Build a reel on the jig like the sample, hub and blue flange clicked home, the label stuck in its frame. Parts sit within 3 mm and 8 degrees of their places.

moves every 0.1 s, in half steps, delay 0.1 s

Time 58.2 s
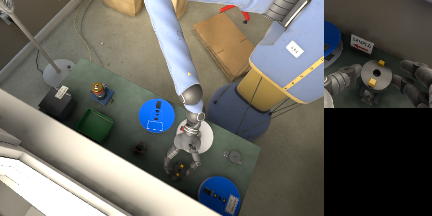C569 R526722266480561424402486515059t500460677i515550678m485532679e496616418

R514430516500518498500e514452498
R519456524500530500500e512468470
R524484531502538500500
R526494531502540500500
R526496531502540502500
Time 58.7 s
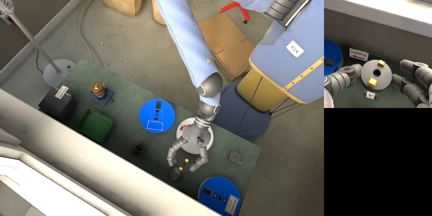C569 R530707272466561429407488534059t500460677i515550678m485532679e500603413

R525500533502540502500
R522500531502540502500
R524500531502540502500
R524498531502542502500e593444361
R525500533504544501500e599450366
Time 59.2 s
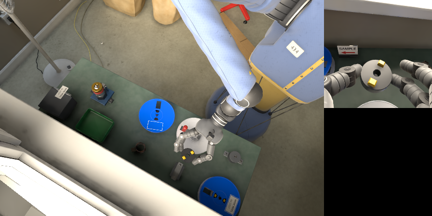C569 R535706281444561444424488564059t500460677i515550678m485532679e515588383

R525500535504544501500e605454377
R525500533502544502500e616446388
R523498533502542502500e622442403
R525498533504542501500e614452418
R527500539504550501500e615464422
